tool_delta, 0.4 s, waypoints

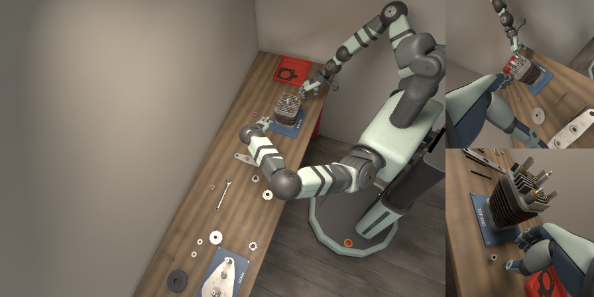R 207 1293 918, 0 100 -1, -100 0 -6, 35, tips 13 15 105, 18 63 106, 3 63 106, -10 64 102. L -27 1144 626, 0 100 1, -44 1 -90, 81, tips 12 29 92, 18 -108 92, 3 -108 93, -11 -109 90. Base. Camera 1393, -16 88 45, 98 18 0

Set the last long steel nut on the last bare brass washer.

R501499542499500495501t500501500i500499500m500500500r500499500 L500500500t500499501i500500500m500500500r500500500 B500500500
